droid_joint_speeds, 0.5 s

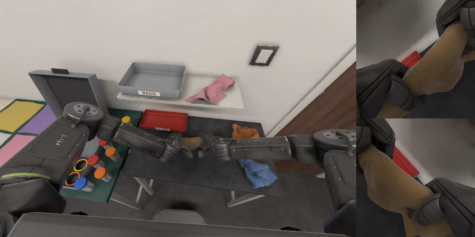R joints 68 42 -114 111 4 -51 99, 470 -97 91, 11 11 -99, 96 25 14, 7, tips 13 31 103, 18 54 105, 4 49 103, -10 48 102, -23 51 92. L joints 72 22 -121 108 11 -71 118, 457 19 90, 13 -9 -99, -99 3 -14, 22, tips 14 -22 104, 17 -58 104, 3 -55 104, -11 -56 102, -24 -64 91. Torso joints 845. Base. Camera 130 4 709, 63 4 -78, 6 -100 0

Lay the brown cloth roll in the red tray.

[0.00, 0.00, 0.00, 0.00, 0.00, 0.00, 0.00, 1.00, 0.000, 0.000, 0.000, 0.000, 0.000, 0.000, 0.000, 0.000, 0.000, 0.000, 0.000, 0.000, 0.000, 0.000, 0.000, 0.00, 0.00, 0.00, 0.00, 0.00, 0.00, 0.00, 0.90, 0.000, 0.000, 0.000, 0.000, 0.000, 0.000, 0.000, 0.000, 0.000, 0.000, 0.000, 0.000, 0.000, 0.000, 0.000, 0.000, 0.010, 0.011, 0.068]
